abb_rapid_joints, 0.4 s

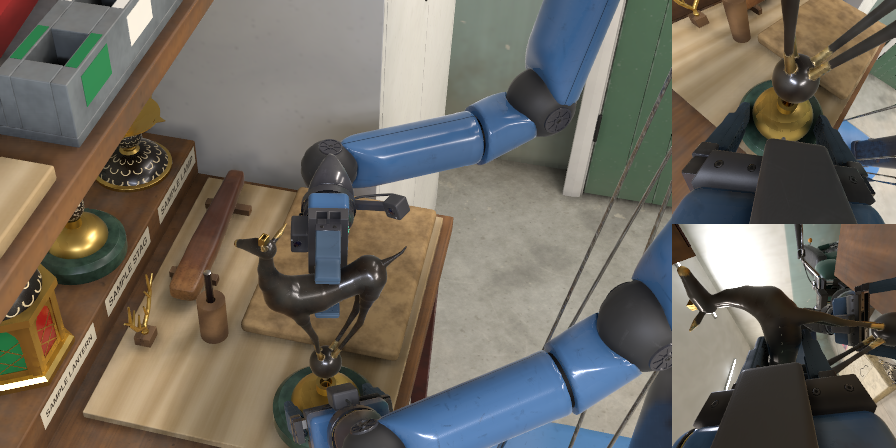R joints -6 5 88 89 -68 2, 524 40 253, 28 96 0, 1 -1 -100, 48. L joints 2 17 60 53 -84 -101, 525 57 58, 0 -79 -61, -100 0 0, 94. Torso joints 831. Base. Camera 741 825 1118, -20 -70 -68, -96 27 1
T_ROB_R: MoveAbsJ [-6.2,4.6,88.0,88.6,-67.8,2.5], vmax, fine, tool0;
T_ROB_R: g_MoveTo 48.0;
T_ROB_L: MoveAbsJ [2.4,17.3,60.1,52.8,-84.1,-101.3], vmax, fine, tool0;
T_ROB_L: g_MoveTo 93.6;
Set_torso [830.7];
Set_base [0.0,0.0,0.0];

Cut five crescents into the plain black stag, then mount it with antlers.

T_ROB_R: MoveAbsJ [-6.2,4.7,87.8,88.7,-67.8,2.2], vmax, fine, tool0;
T_ROB_R: g_MoveTo 38.0;
T_ROB_L: MoveAbsJ [2.3,17.2,59.8,52.5,-83.7,-101.6], vmax, fine, tool0;
Set_base [-0.2,0.0,0.0];
